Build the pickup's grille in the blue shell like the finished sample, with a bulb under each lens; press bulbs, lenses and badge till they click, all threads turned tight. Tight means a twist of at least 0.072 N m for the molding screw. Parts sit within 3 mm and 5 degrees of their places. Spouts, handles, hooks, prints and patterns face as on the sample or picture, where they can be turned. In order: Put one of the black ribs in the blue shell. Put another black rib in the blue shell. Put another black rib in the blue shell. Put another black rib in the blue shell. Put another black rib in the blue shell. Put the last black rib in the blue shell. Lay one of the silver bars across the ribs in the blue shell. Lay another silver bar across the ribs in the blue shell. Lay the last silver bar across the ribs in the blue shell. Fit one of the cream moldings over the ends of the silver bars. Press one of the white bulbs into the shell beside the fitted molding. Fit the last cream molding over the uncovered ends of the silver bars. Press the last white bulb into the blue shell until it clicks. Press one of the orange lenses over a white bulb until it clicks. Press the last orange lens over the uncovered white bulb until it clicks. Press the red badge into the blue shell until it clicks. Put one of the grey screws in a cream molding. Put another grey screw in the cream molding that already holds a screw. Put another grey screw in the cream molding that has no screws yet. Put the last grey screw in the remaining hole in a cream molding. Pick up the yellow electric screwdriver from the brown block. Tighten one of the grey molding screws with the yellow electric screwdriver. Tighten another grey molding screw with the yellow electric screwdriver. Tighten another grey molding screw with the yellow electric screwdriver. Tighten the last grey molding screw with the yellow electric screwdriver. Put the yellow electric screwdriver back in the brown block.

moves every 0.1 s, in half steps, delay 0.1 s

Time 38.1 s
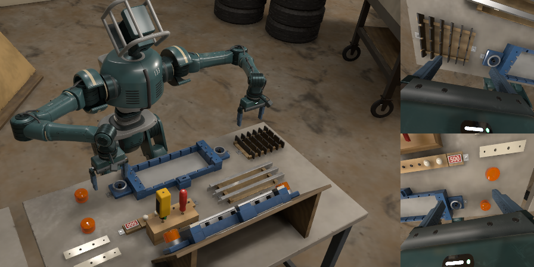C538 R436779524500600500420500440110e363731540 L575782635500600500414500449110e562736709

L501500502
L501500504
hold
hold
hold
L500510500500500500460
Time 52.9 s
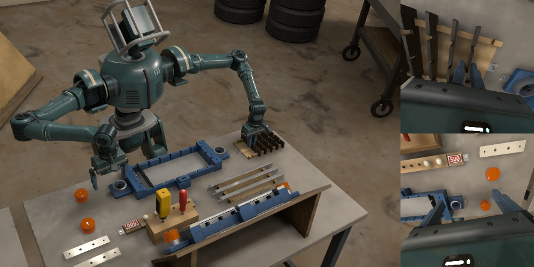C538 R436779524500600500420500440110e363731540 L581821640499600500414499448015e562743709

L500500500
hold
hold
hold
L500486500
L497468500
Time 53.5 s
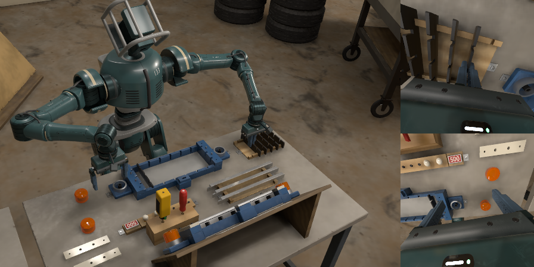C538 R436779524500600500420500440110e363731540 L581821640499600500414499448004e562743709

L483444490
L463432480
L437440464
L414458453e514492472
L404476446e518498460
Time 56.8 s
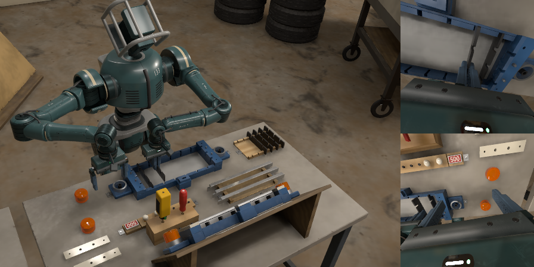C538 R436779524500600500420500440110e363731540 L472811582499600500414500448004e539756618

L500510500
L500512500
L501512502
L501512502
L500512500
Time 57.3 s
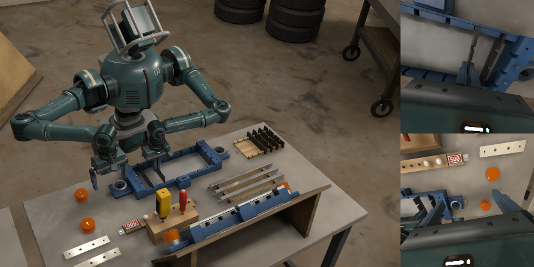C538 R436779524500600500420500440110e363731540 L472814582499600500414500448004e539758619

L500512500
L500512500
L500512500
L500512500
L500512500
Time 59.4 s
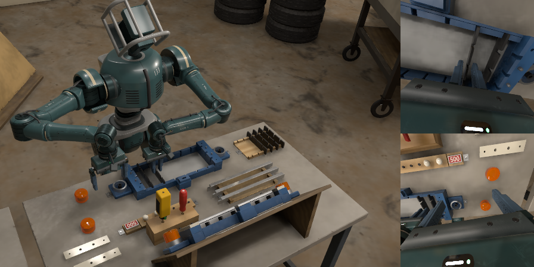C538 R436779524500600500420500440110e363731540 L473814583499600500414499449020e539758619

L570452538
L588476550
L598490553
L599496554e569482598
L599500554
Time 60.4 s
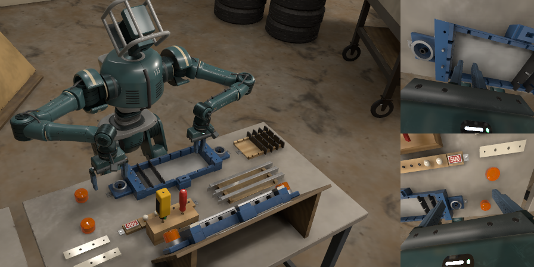C538 R436779524500600500420500440110e363731540 L520805608499600500414499449020e567748664

L599500554
L599500554500498500500
L599500554
L597500556
L597500556
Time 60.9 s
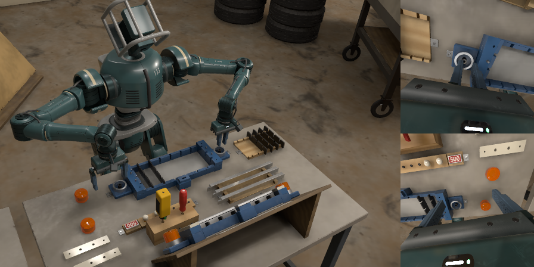C538 R436779524500600500420500440110e363731540 L549805623499600499414499449020e567743697

L597500556502500499500
L599500554
L596502554
L596502554
L592508552
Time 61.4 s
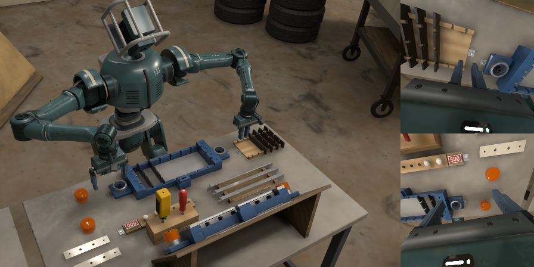C538 R436779524500600500420500440110e363731540 L575805637499600500414499449020e562740711

L587520548
L567528538
L537530520
L512524506
L503514500
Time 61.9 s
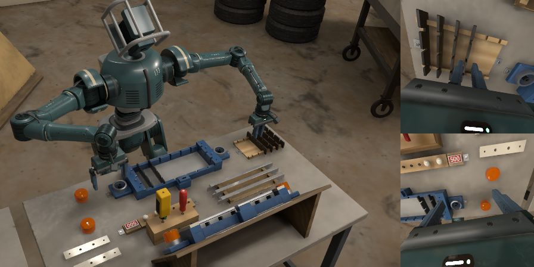C538 R436779524500600500420500440110e363731540 L589811645499600500414499449020e561740713

hold
hold
L499500498
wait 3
L500510500
L500522500
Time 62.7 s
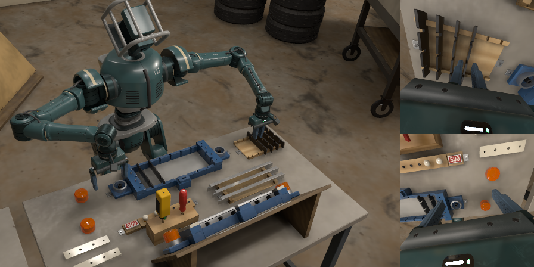C538 R436779524500600500420500440110e363731540 L589813645499600500414499448020e561740712

L500532500
L500536497500500500495
L500532497
L500522500e504498495
L500510500
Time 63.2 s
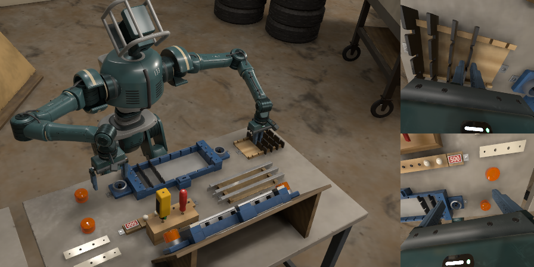C538 R436779524500600500420500440110e363731540 L589821644499600500414499448015e562742710

hold
hold
L500500500500500500485
hold
hold
hold
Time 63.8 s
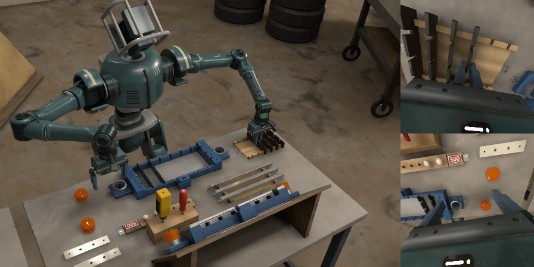C538 R436779524500600500420500440110e363731540 L589821644499600500414499448006e562741710

hold
hold
L500486500
L496470498
L484446492
L467430482
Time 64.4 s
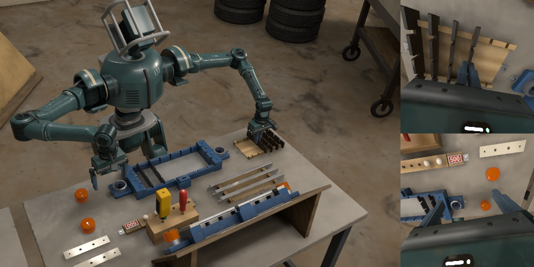C538 R436779524500600500420500440110e363731540 L589817644499600500414500449004e561740712

L441438469
L421458456
L408476448
L404484446
L402492447e519502459
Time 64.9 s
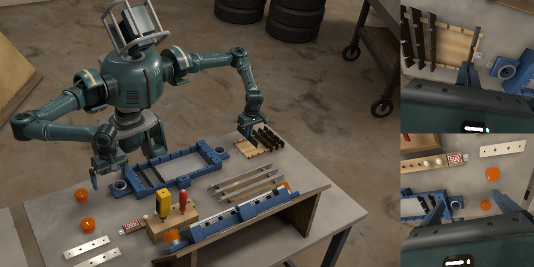C538 R436779524500600500420500440110e363731540 L573805636500600500414500448004e562740710

L405498448
L404500446
L402500447
L402500447
L404500446498500501500
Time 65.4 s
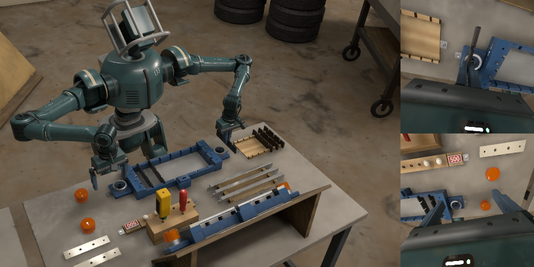C538 R436779524500600500420500440110e363731540 L544804621500600501414500449004e568743690

L403500444
L402500447
L402500447e492510387
L402500447e484510386
L404498446
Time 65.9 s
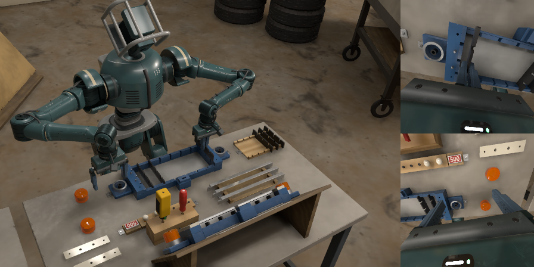C538 R436779524500600500420500440110e363731539 L521804609499600500414499449004e568747668

L402500447
L402502447
L404504449
L412514453
L423524459
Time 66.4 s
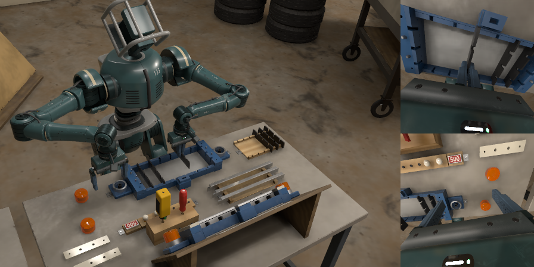C538 R436779524500600500420500440110e363731540 L495804595499600500414500449004e557751638

L453530472e465514459
L480528490
L496518498
hold
L502502499
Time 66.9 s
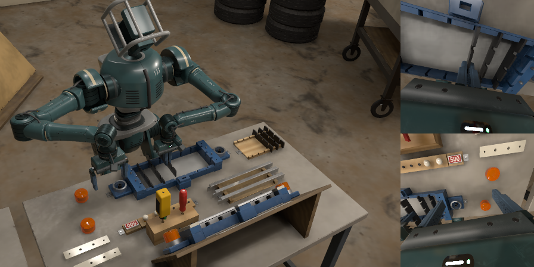C538 R436779524500600500420500440110e363731540 L484810589499600500414499449004e549755628

hold
hold
L501500502
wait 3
L500504500
L500510500
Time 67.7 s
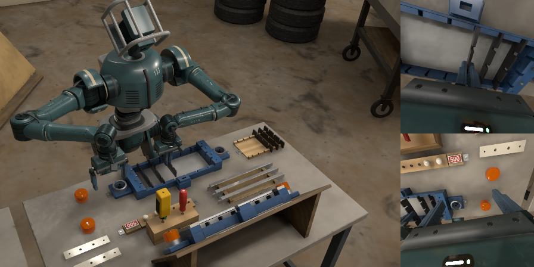C538 R436779524500600500420500440110e363731540 L484811589499600500414499449004e549755628

L500512500
L500512500
L500510500
L500510500
L500512500
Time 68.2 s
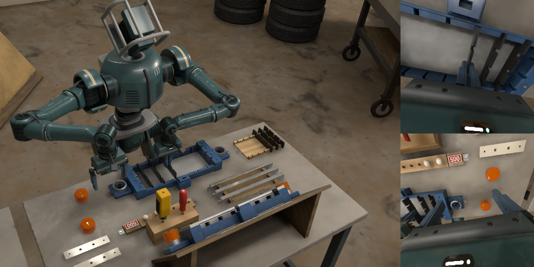C538 R436779524500600500420500440110e363731540 L484814589499600500414499449004e549757629

L500514500
L500512500503500500500
L500512500
L500512500
L500512500
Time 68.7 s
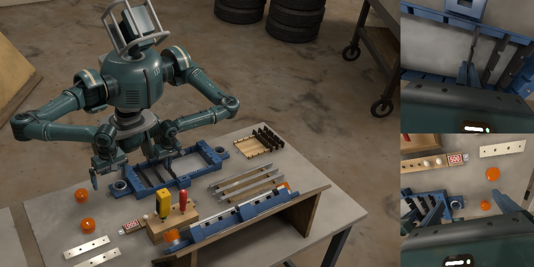C538 R436779524500600500420500440110e363731540 L484817589499600501414499449004e549758629

L500510500
L500510500
hold
hold
L501502502500500500516
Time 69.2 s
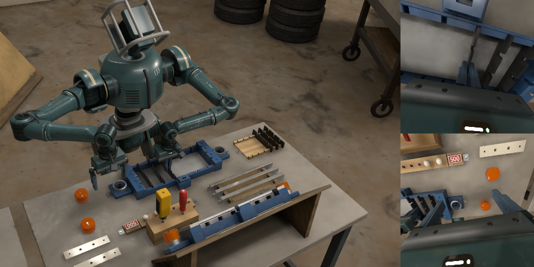C538 R436779524500600500420500440110e363731540 L484819589499600501414499449004e548759629

hold
hold
hold
hold
L500492500
L500478500
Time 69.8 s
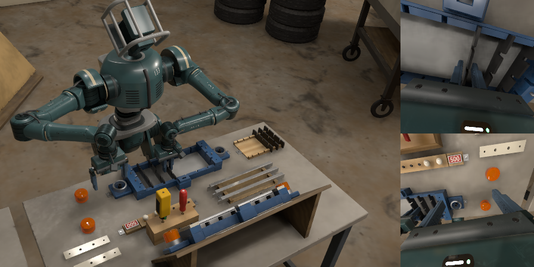C538 R436779524500600500420500440110e363731540 L484819590499600501414499449020e549759629

L507456503
L519436509
L545438524
L571458540e554464565
L590478549
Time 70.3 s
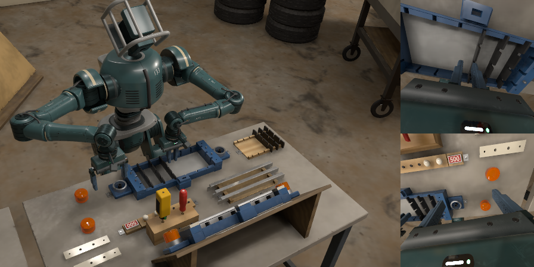C538 R436779524500600500420500440110e363731540 L491807593499600500414499449020e553754632

L595490552
L595496552
L595500552
L595500552
L595500552
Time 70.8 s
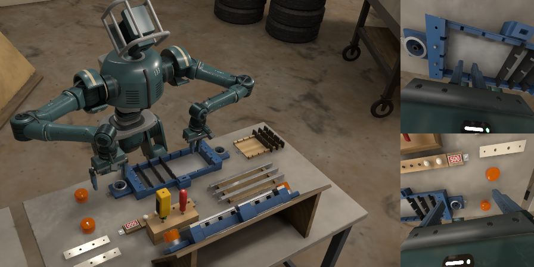C538 R436779524500600500420500440110e363731540 L516805606499600500414499449020e566748659

L595502552
L595502552
L595500552
L596500554e488478593
L596500554e484478583
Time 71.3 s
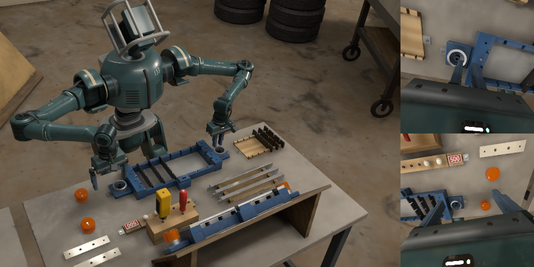C538 R436779524500600500420500440110e363731540 L543805621499600500414499449020e568743692

L595500552e481484573
L595500552e480488564
L595500552e481484556
L595500552e481488546
L595500552
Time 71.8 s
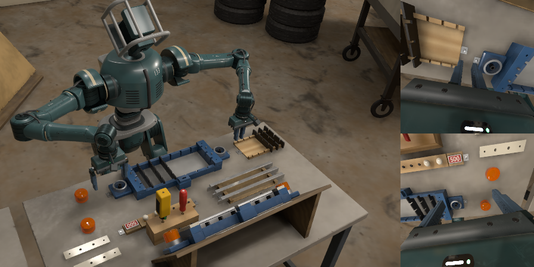C538 R436779524500600500420500440110e363731540 L569805634499600500414499449020e562739709

L595502552
L595502552499500498500
L588510550
L580522546
L558528532
